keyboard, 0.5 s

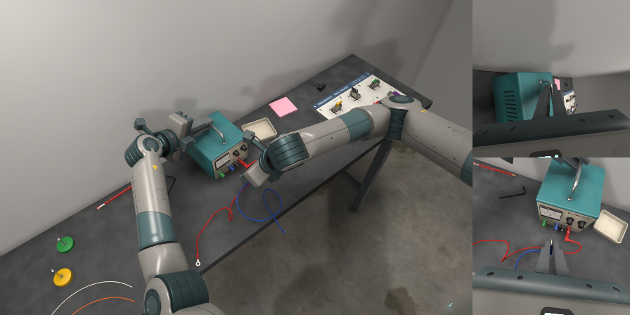R -13 793 523, -38 87 33, 66 0 75, 8. L -123 707 662, 49 44 75, 34 -89 30, 8. Camera 847, -4 80 60, 100 5 0

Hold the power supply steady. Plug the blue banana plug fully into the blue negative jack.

R> a12 f6 w11 e3 x8 L> x7
